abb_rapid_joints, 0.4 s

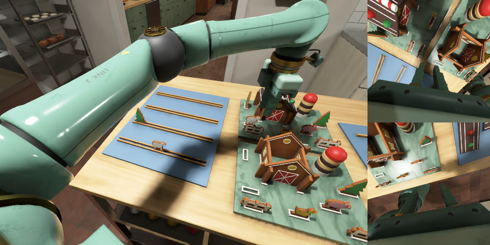R joints 113 51 -89 116 141 -118 90, 447 -214 179, 0 1 -100, 26 -96 -1, 55. L joints 108 8 -89 56 134 -118 32, 614 67 165, 1 1 -100, -83 -56 -1, 23. Torso joints 265. Base. Head 34 43. Camera 166 47 465, 60 41 -68, 56 -83 0
T_ROB_R: MoveAbsJ [112.9,50.7,-88.8,115.7,141.2,-117.9,90.1], vmax, fine, tool0;
T_ROB_R: g_MoveTo 54.7;
T_ROB_L: MoveAbsJ [107.8,8.2,-88.8,55.5,133.8,-118.1,31.7], vmax, fine, tool0;
T_ROB_L: g_MoveTo 23.2;
Set_torso [265.0];
Set_base [0.0,0.0,0.0];
Set_head [34.3,43.0];

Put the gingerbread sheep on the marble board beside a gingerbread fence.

T_ROB_R: MoveAbsJ [113.0,50.7,-88.8,115.8,141.2,-117.8,90.2], vmax, fine, tool0;
T_ROB_L: MoveAbsJ [107.8,8.3,-88.8,55.7,133.8,-118.1,31.8], vmax, fine, tool0;
Set_base [25.1,-61.3,12.3];
